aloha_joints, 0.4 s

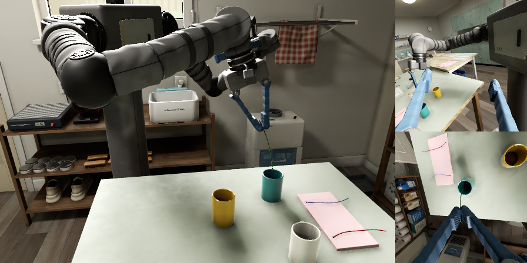R joints 79 40 -73 109 -140 105 88, 564 -124 1003, 29 16 -94, -76 -55 -33, 0. L joints 22 32 5 114 -89 116 -105, 374 164 1142, -25 -96 -7, -90 26 -36, 124. Camera 735 -825 1279, -42 82 -38, 89 45 -2
[0.386, 0.565, 0.085, 1.993, -1.560, 2.022, -1.836, 1.00, 1.386, 0.694, -1.273, 1.901, -2.437, 1.834, 1.531, 0.00]

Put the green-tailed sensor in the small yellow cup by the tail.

[0.386, 0.565, 0.085, 1.993, -1.560, 2.022, -1.836, 1.00, 1.399, 0.690, -1.266, 1.882, -2.412, 1.848, 1.514, 0.00]
